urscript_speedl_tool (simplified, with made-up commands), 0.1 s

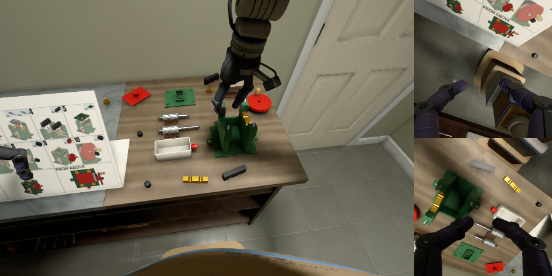R 56 328 338, -10 99 3, -79 -6 -60, 26, tips 0 -21 146, 0 21 146. L -362 321 136, 0 100 0, 82 0 57, 45, tips 0 31 146, 0 -31 146. Base. Camera 577, 0 80 60, 100 0 0

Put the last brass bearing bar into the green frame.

right: speedl(in_tool([0.017, 0.238, 0.069, -0.12, -0.07, -1.02]), a=5)
right: rq_move(203)
right: set_thumb([0.000, 0.000, 0.000])
right: set_index([0.000, 0.000, 0.000])
left: speedl(in_tool([0.000, 0.000, 0.000, 0.00, 0.00, 0.00]), a=5)
left: rq_move(162)
left: set_thumb([0.000, 0.000, 0.000])
left: set_index([0.000, 0.000, 0.000])
set_base([0.000, 0.000, 0.00])
